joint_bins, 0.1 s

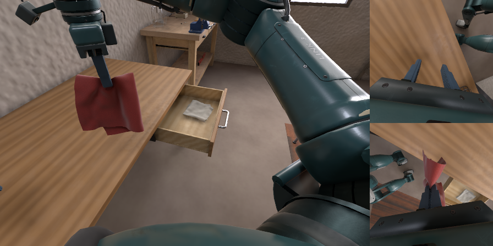R joints 111 15 -87 74 -72 103 -24, 489 -43 1119, 0 0 -100, 100 -8 0, 3. L joints 97 63 -94 115 -83 87 -37, 407 249 962, 0 -10 -100, -100 0 0, 50. Torso joints 369. Base. Head -29 43. Camera 102 -40 1302, 64 -35 -68, -48 -88 0

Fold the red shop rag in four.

128 128 128 128 128 128 128 12 128 128 128 128 128 128 128 117 128 128 128 128 128 128
